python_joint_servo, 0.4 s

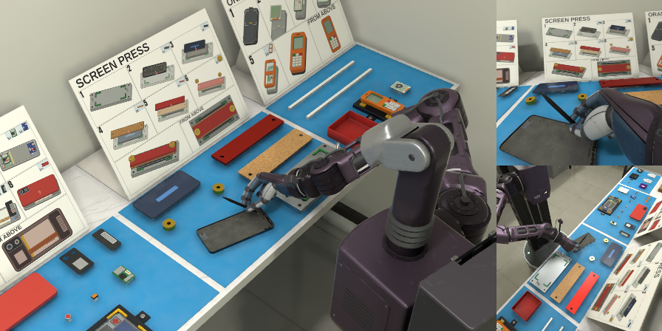R joints 93 49 -117 125 13 -42 142, 490 -34 37, 14 69 -72, 99 -15 4, 2, tips 13 32 104, 21 47 105, 4 46 104, -8 34 49, -17 32 45. Torso joints 547. Base. Camera -378 609 1105, 60 -45 -66, -59 -80 0
arm.servo_j([1.621, 0.848, -2.046, 2.179, 0.221, -0.728, 2.479])
arm.gripper.move(0.002)
arm.move_thumb(0.013, 0.032, 0.104)
arm.move_index(0.021, 0.047, 0.105)
arm.move_middle(0.004, 0.046, 0.104)
arm.move_ring(-0.008, 0.034, 0.049)
arm.move_little(-0.017, 0.032, 0.045)
torso.move(0.547)
base.move(0.000, 0.000, 0.000)

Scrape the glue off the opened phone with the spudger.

arm.servo_j([1.592, 0.664, -1.998, 2.112, 0.255, -0.828, 2.525])
arm.gripper.move(0.000)
arm.move_thumb(0.015, 0.055, 0.094)
arm.move_index(0.018, 0.035, 0.100)
arm.move_middle(0.004, 0.036, 0.099)
arm.move_ring(-0.008, 0.034, 0.048)
torso.move(0.548)
